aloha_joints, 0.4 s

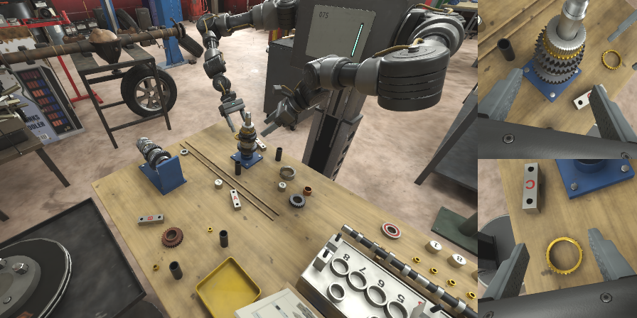R joints 68 62 -106 119 -29 0 -130, 385 -217 59, 6 66 -75, 100 -9 0, 67. L joints 90 14 -108 128 -47 -44 -46, 425 -31 168, 37 -53 -76, -82 -57 0, 75. Torso joints 842. Base. Camera 958 410 618, -50 -55 -67, -74 67 0
[1.569, 0.243, -1.891, 2.242, -0.827, -0.764, -0.797, 0.68, 1.195, 1.075, -1.855, 2.080, -0.506, -0.007, -2.272, 0.61, 0.842, 0.000, 0.000, 0.000]

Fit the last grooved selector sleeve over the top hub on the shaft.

[1.395, 0.632, -1.900, 2.153, -0.519, -0.338, -1.720, 0.68, 1.195, 1.075, -1.855, 2.079, -0.506, -0.007, -2.272, 0.61, 0.842, 0.000, 0.000, 0.000]
